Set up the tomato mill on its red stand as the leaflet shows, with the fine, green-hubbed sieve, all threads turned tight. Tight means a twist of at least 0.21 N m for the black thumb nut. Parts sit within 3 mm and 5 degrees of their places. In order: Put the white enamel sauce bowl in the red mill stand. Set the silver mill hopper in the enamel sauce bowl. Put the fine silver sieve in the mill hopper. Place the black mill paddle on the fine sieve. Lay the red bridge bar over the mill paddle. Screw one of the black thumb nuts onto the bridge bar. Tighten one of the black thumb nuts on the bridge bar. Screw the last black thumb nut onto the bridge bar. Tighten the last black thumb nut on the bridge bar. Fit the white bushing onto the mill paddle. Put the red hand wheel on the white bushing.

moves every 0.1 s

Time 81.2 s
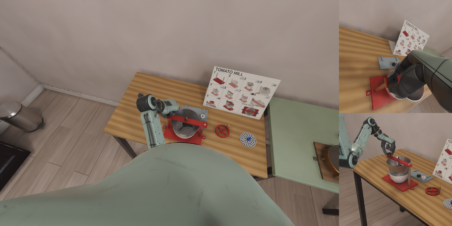C559 R499689362500600501584499555013t520533648i521577650m508554575r486551568e497667266

Rt500499500i500501500
R497503501
R484503505499497500500i500501500
R473501507500494500500t500499500i500501500
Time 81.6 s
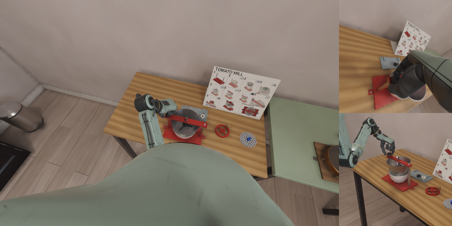C559 R495690364500600500582500557017t519532648i520583651m508554575r486551568e495666266

R488500499500493500500t500496500i500500499
R510500487500493500500i500501499m500499506r500498505
R518499477500494501500m500499507r500499506
R519499474499494501500m500500507r500499506
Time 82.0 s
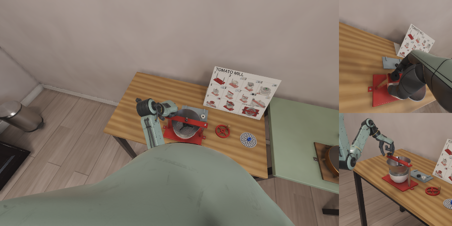C559 R498690358500600500576500565024t519528648i520590651m508553581r486550573e498667260

R523500494500494500500i499494498m500500507r500499506
R524500517500494500500i499495499m500500507r500499505
R506500524500493500500i500499500m500499505r500499504
R485501520500493499500m500500503
